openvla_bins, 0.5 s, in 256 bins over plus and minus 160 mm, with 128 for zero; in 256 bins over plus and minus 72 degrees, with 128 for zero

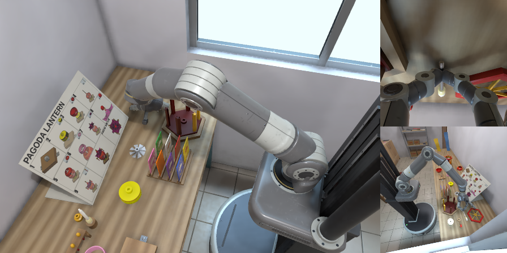R -150 -92 1263, 14 12 98, -97 -18 16, 0, tips 0 -13 175, 30 117 163, 0 5 177, -30 117 163. Base. Camera 970, -2 -61 -79

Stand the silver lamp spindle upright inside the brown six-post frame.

133 99 123 114 125 130 42 128 119 129 128 131 124 128 140 129 128 131 124 128 128 128
